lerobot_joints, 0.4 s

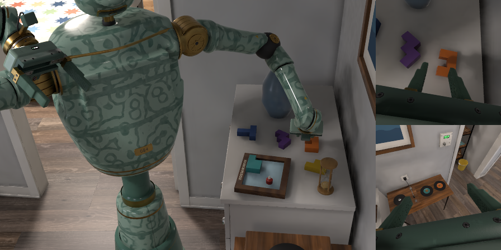R joints 103 63 -45 129 -125 108 -6, 378 -221 665, 77 34 -54, 52 -82 24, 110. L joints -6 72 -30 86 84 -107 6, 165 625 88, -48 42 -77, 66 75 0, 41. Torso joints 605. Base. Camera 1218 -349 1118, -75 35 -57, 47 88 -7
{"right_j1.pos": 102.9, "right_j2.pos": 62.9, "right_j3.pos": -45.1, "right_j4.pos": 128.8, "right_j5.pos": -124.8, "right_j6.pos": 107.5, "right_j7.pos": -5.6, "right_grip.pos": 100, "left_j1.pos": -5.6, "left_j2.pos": 72.2, "left_j3.pos": -30.3, "left_j4.pos": 85.9, "left_j5.pos": 83.7, "left_j6.pos": -107.2, "left_j7.pos": 6.4, "left_grip.pos": 37, "t1.pos": 605.0, "forward.pos": 0.0, "left.pos": 0.0, "turn_left.pos": 0.0}

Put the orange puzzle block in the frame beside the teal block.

{"right_j1.pos": 102.9, "right_j2.pos": 62.9, "right_j3.pos": -45.1, "right_j4.pos": 128.8, "right_j5.pos": -124.8, "right_j6.pos": 107.5, "right_j7.pos": -5.6, "right_grip.pos": 100, "left_j1.pos": -0.2, "left_j2.pos": 65.6, "left_j3.pos": -29.8, "left_j4.pos": 68.0, "left_j5.pos": 75.5, "left_j6.pos": -98.8, "left_j7.pos": -9.0, "left_grip.pos": 37, "t1.pos": 604.9, "forward.pos": 0.1, "left.pos": -0.1, "turn_left.pos": 0.0}
